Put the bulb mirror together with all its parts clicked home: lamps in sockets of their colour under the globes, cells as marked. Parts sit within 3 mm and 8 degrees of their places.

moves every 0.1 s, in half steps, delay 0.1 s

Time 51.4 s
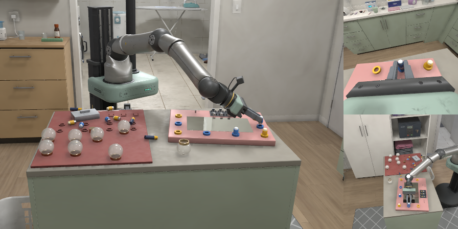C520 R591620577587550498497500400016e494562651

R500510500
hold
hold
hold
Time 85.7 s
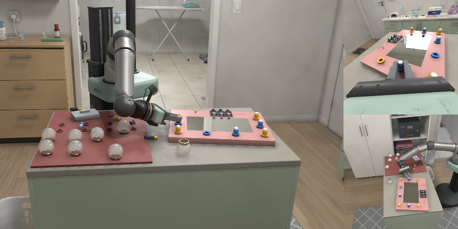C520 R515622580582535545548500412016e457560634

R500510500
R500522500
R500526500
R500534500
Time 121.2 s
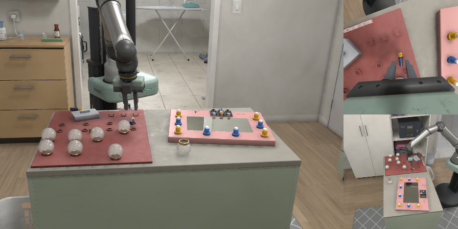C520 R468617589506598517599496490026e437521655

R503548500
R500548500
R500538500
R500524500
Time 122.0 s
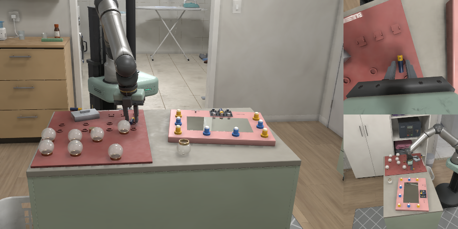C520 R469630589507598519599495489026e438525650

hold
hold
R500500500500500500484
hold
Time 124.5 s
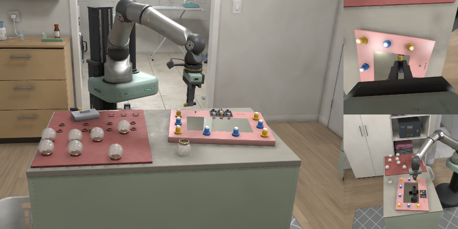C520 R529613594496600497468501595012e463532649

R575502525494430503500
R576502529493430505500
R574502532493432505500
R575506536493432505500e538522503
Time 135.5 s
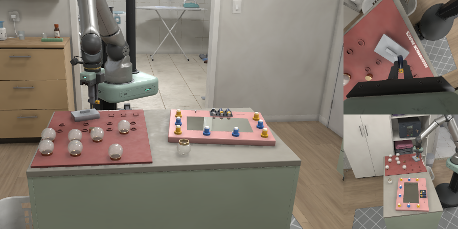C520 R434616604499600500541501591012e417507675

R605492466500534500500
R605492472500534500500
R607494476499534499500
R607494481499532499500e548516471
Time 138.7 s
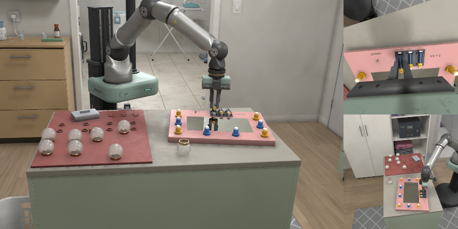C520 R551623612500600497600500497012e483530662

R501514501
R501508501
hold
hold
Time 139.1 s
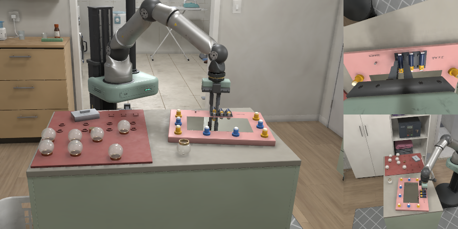C520 R551625612500600498600500497012e484530661

hold
R500508500
R500516500
R499518499
R499522499
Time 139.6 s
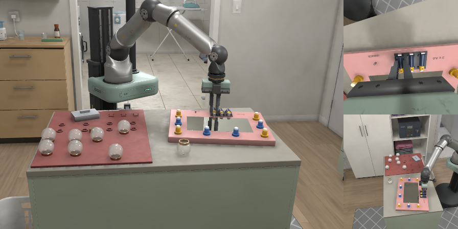C520 R551626612500600498600500497012e484531661

hold
hold
R500504500
R500496500
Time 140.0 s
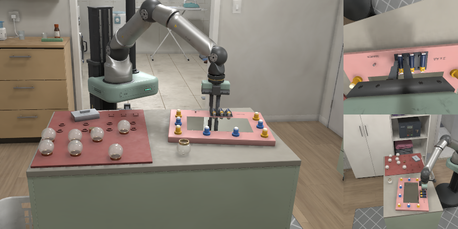C520 R551627612500600498600500497012e484531661

R500494500
hold
hold
R500496500500500500510
R500496500500500500508
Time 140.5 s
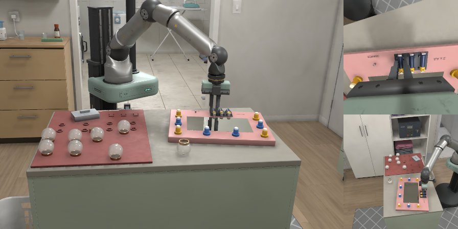C520 R551627612500600498600500497021e484531661

hold
R500498500
R499484499
R496468496500502500500
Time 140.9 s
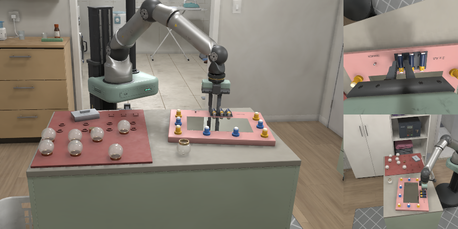C520 R551625611500600498600500497020e484530661

R471454484500506500500e473478500
R446448470500512500500
R422456458500518500500
R408468456500520500503
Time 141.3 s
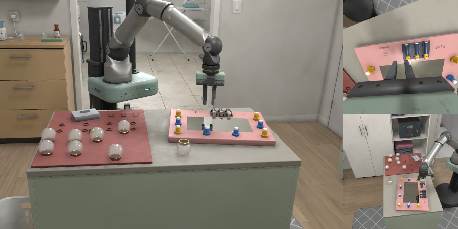C520 R540615606500600498599500488020e476524662

R398476455500522500500
R396480459501524501500
R395484463501524501500
R392486466500522500503
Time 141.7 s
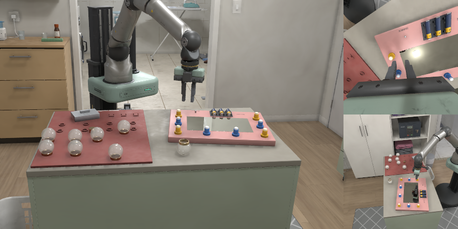C520 R517610596499600498596500471023e464518663

R390488472500522500500e445478504
R390490478501524501500e446480505
R389492482501526501500
R388492486500526500500
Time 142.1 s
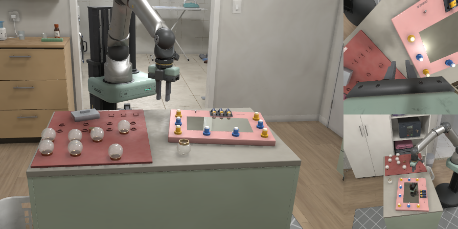C520 R492608591499600499589500454026e453513664

R388494492500524500500
R387496496500524500500
R387498502501524501500
R387498508501526501500
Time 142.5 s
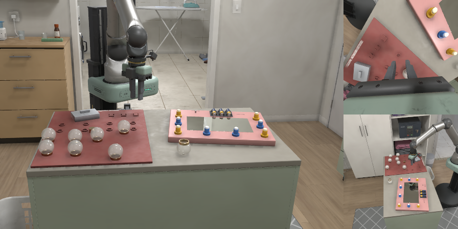C520 R467607590499600499578501438026e444509668

R389500515500526500500
R389502520500526500500
R389502523501528501500
R394504527500526500500
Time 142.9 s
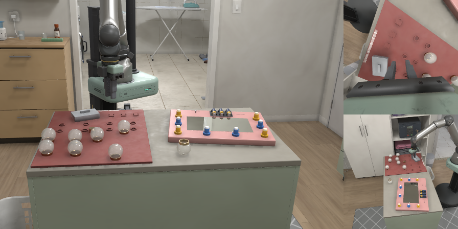C520 R442607594499600500564501423026e436505673

R402508532500524500500e466490523
R412512533501522501500
R435518527501518501500
R458524519500512500500
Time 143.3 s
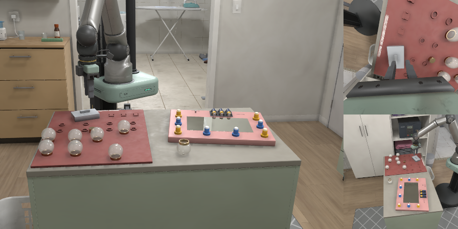C520 R423610601499600500550501413026e430503677

R479524508500506500500
R493518502
R500510500
hold
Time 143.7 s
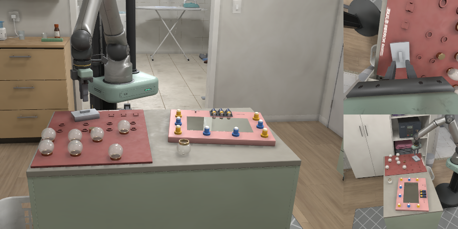C520 R420614602499600500547501412026e429504676

hold
R500500500
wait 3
R500516500
R500536500499500499500
R501548499
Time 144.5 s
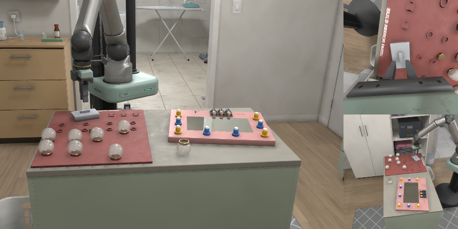C520 R420616602499600500548501412026e429505675

R501550501
R501538501
R500522500
R500510500
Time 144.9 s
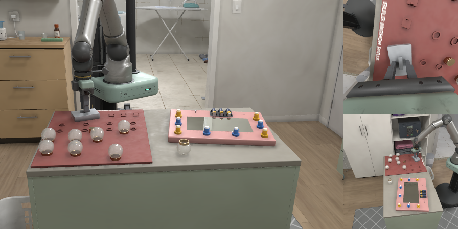C520 R420625602499600500547500412026e428508670

hold
R500500500
R500500500501500499488
hold
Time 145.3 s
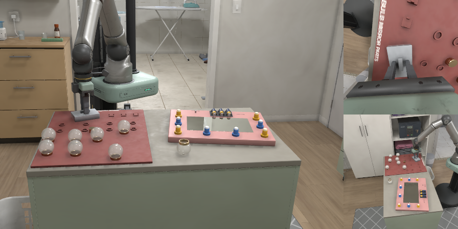C520 R420626602499600500548500412023e428508670

hold
hold
R500500500500500500486
hold
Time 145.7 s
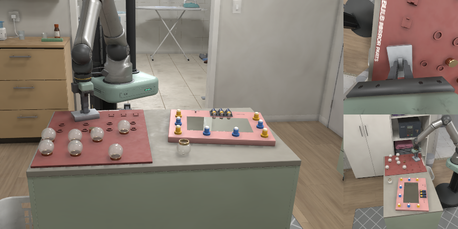C520 R420626602500600500547500412011e428508670

hold
hold
R500484500
R506468497
R528454485499504501500
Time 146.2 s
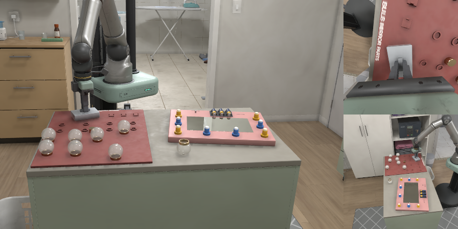C520 R421623602500600500547500412011e428507672

R554450474500508500500
R579458467500510500500
R593468464500510500500e532504489
R605476466500512500500e533508484
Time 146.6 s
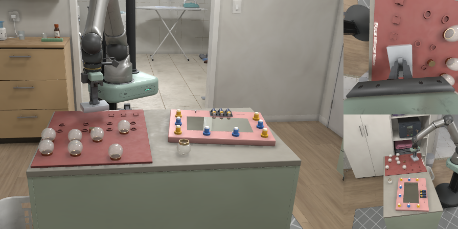C520 R437613595500600500541500409011e435506672

R606482470499514499500
R609486476499512499500
R608488480500512500500
R610492484500512500500
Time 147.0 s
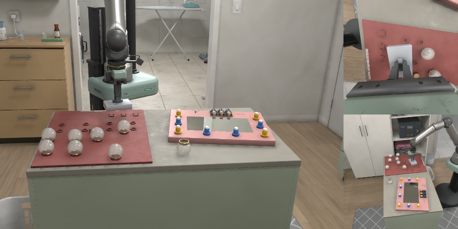C520 R461610589500600500532500405011e445509668

R611494491499512499500
R612494497500512497500
R610494501501510499500
R611496507500510500500
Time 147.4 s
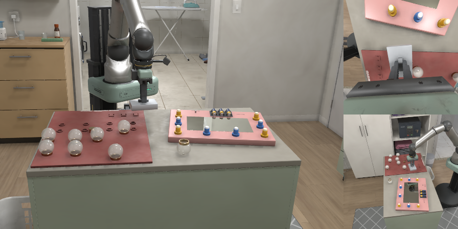C520 R486609588500600500523500403011e456513665

R612498511499512499500
R611500515499512499500
R610500519500510500500e547522497
R607500525500510500500
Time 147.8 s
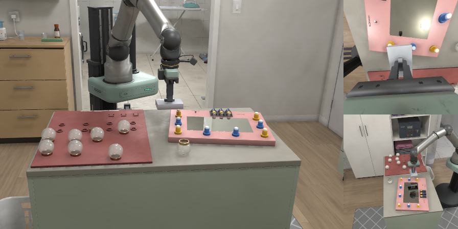C520 R511608592500600500515500401011e468518665

R606500529500512500500
R606504535501510499500
R604504538501510499500
R602506542499510499500
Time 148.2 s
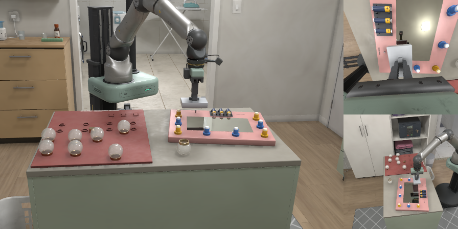C520 R535609599501600500506500400011e480523666

R600508545499510499500
R590508544500510500500
R572512539500508500500
R551522530501506499500
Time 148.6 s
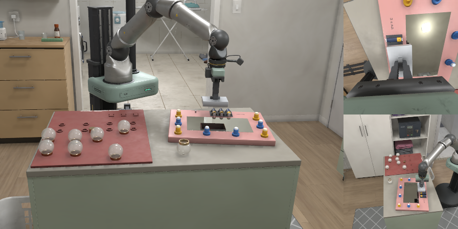C520 R554611609501600500499500400011e491528669

R532526518
R514524508
R503518503
R500510500
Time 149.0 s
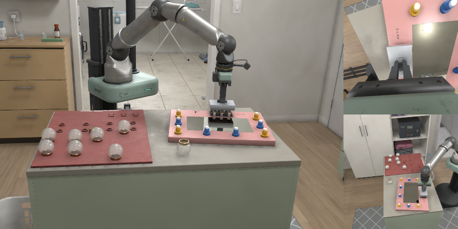C520 R559616611501600500497500400011e494531669

R500504500
hold
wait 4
R500506500499500501500
R500512500
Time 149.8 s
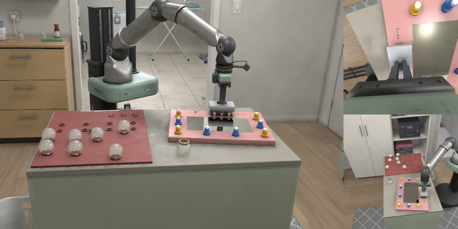C520 R559617611501600500497500400011e494531669

R500514500
R500514500
hold
hold
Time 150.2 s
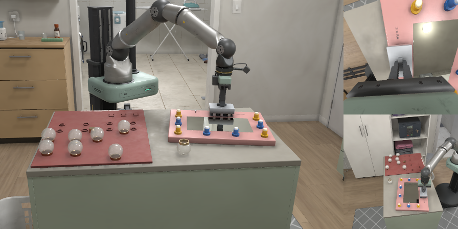C520 R559620611501600500497500400011e495532669

hold
R500510500
R500522500
R500526500e501510490
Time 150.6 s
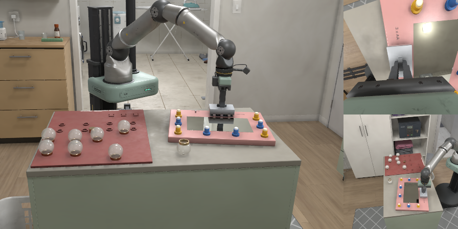C520 R559621611501600500497500400011e495533669

R500524500
hold
hold
R500510500
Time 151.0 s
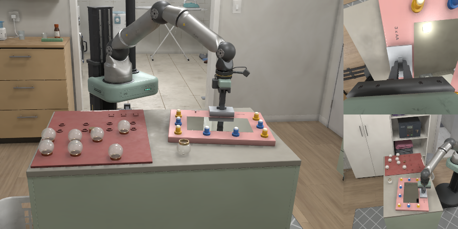C520 R559622611501600500497500400011e495534668

R500498500
R500494500
hold
hold
R500496500500500500510
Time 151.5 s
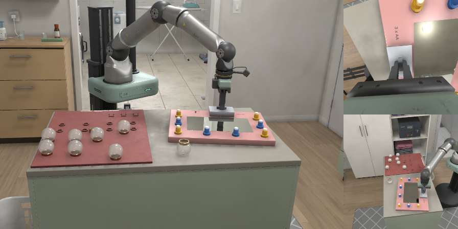C520 R559622611501600500497500400011e495533668

R500496500500500500508
hold
R500498500
R499486501
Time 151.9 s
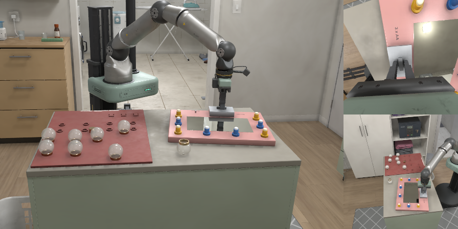C520 R559622611501600499497499400019e495533668

R494472497
R476468478
R453472457500500500503
R432478441
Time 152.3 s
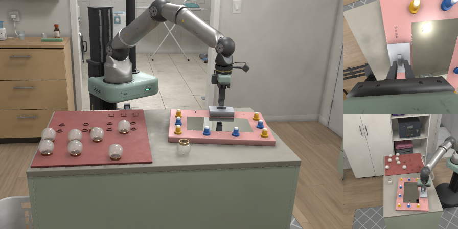C520 R555616608501600500497500400019e491530667

R419484434500500500506
R412490433
R410492436500500500504
R405492440e449492472
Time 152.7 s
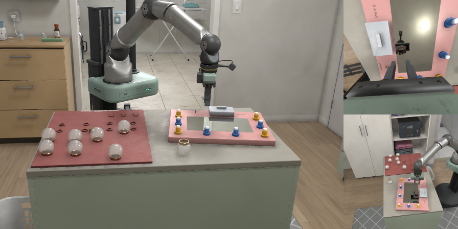C520 R537613594501600499497499400032e482528662

R403494443500498500504e448492474
R402496448e452494478
R402498450e454494479
R398498455e452494481
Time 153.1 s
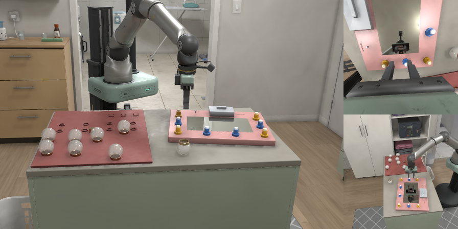C520 R515611581501600500498500400036e471527657

R395498458e451494485
R394500462e453496486
R392500466499500501503e451496488
R393500472e450494489
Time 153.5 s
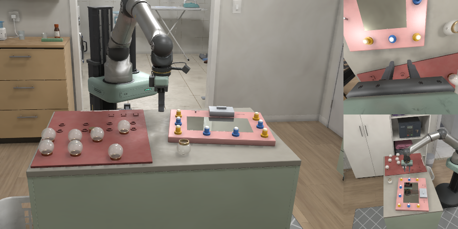C520 R492611572501600499498499400036e460526653

R391500476500498500500
R390504481
R390506483
R389506488
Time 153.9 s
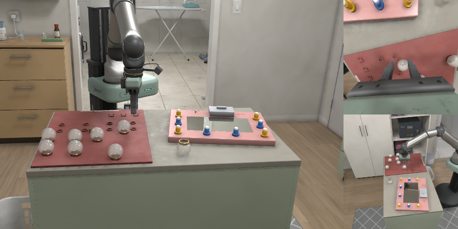C520 R467612567500600499499499400039e449525652

R389506493
R398508499
R411512500
R432520500
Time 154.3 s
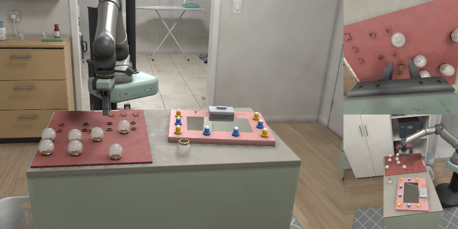C520 R444613566501600499499499400039e439524651

R452524502
R476522502
R494518500
R501510499
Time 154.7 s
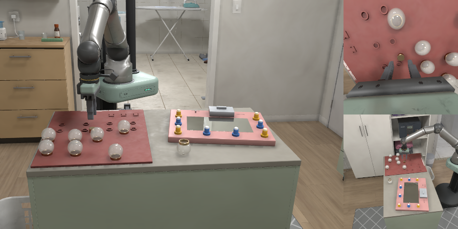C520 R435618566500600499499499400039e436526650

hold
R500500500
hold
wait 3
R500516500501498501500
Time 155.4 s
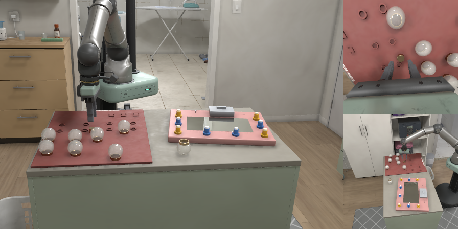C520 R435619566500600499499499400039e436526650

R500534500
R501548499
R501550501e494518486
R501538501
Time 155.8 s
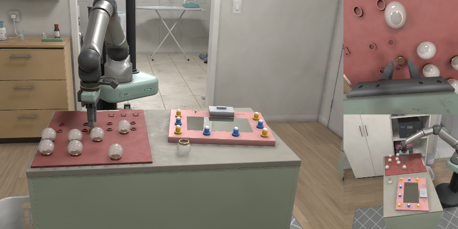C520 R435627566500600500500500400039e436529647

R499524499
R500510500
R500502500
hold
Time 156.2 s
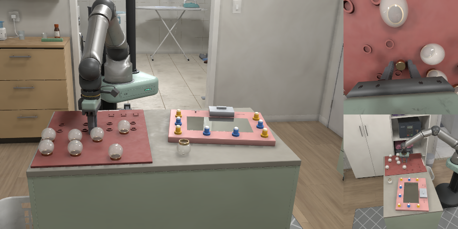C520 R435632566500600500500500400039e436531646

R501500499500500500489
R500500500
hold
hold
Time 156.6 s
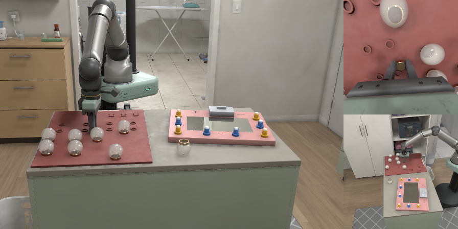C520 R435632566500600500500500400028e436531646

R500500500500500500472
hold
hold
hold
R500484500
